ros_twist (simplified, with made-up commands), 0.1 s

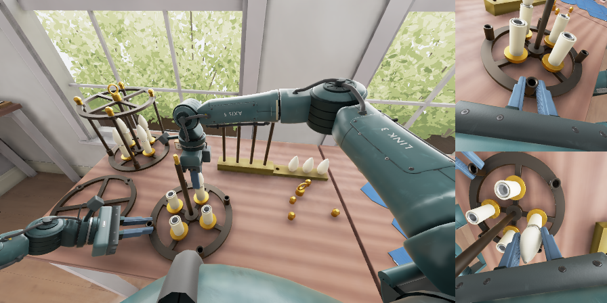R 453 4 116, -14 3 -99, 96 -23 -14, 34. L 383 163 33, 16 -85 -50, -98 -18 0, 20. Base. Camera 112 -17 517, 74 -16 -66, -21 -98 0

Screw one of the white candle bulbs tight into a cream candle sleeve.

right_twist: {linear: {x: 0.001, y: 0.003, z: -0.001}, angular: {x: 0.01, y: -0.01, z: -1.98}}
right_gripper: {position: 0.029}
left_twist: {linear: {x: 0.000, y: 0.000, z: 0.000}, angular: {x: 0.00, y: 0.00, z: 0.00}}
left_gripper: {position: 0.016}
cmd_vel: {linear: {x: 0.000, y: 0.000}, angular: {z: 0.00}}
